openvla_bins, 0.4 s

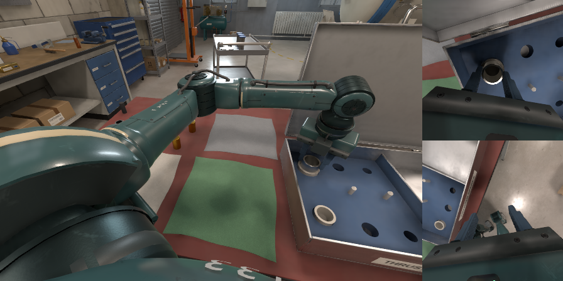R 413 201 143, 16 70 70, 44 58 -68, 68. L 283 55 480, 10 66 74, 78 41 -47, 44. Base. Head 43 40. Camera 415, 0 -77 -64

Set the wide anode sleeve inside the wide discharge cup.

128 128 128 128 128 128 157 128 132 132 128 128 128 94 128 128 128 128 128
